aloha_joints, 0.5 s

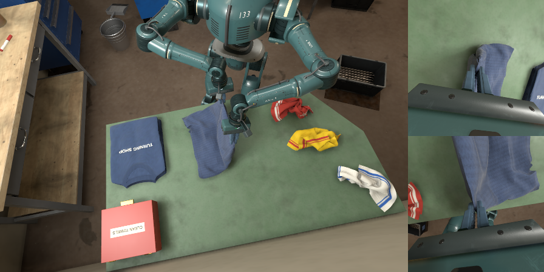R joints 100 9 -104 107 -89 69 65, 362 55 970, 8 12 -99, 54 -84 -6, 6. L joints 99 37 -109 98 76 -69 -82, 543 174 969, 34 5 -94, 52 -84 14, 7. Torso joints 425. Base. Camera 876 244 1843, -33 -21 -92, -38 92 -8
[1.732, 0.654, -1.899, 1.718, 1.320, -1.211, -1.433, 0.06, 1.750, 0.165, -1.820, 1.871, -1.555, 1.202, 1.130, 0.06, 0.425, 0.000, 0.000, 0.000]

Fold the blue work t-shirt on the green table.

[1.693, 0.770, -1.976, 1.765, 1.329, -1.148, -1.498, 0.06, 1.677, -0.021, -1.882, 1.782, -1.619, 1.149, 1.245, 0.06, 0.423, 0.000, 0.000, 0.000]
